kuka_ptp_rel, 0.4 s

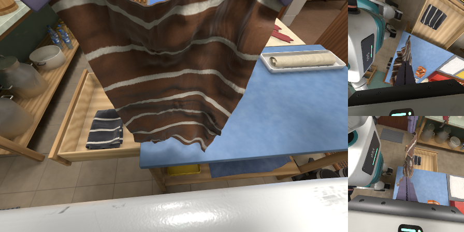R joints 123 53 -65 108 136 -96 -14, 312 -129 1207, 9 52 -85, 100 -3 9, 2. L joints 125 43 -65 105 132 -101 -157, 312 104 1208, 10 -39 -91, 86 50 -12, 1. Torso joints 292. Base. Head -5 56. Camera 141 -6 1249, 56 -5 -83, -9 -100 0

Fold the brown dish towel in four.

R: PTP_REL {A1 -0.05, A2 -1.48, A3 -1.14, A4 1.19, A5 -2.28, A6 -0.98, A7 0.75}
R: GRIP(0.0)
L: PTP_REL {A1 -1.34, A2 0.41, A3 -0.37, A4 2.58, A5 -2.05, A6 1.02, A7 0.06}
L: GRIP(0.0)
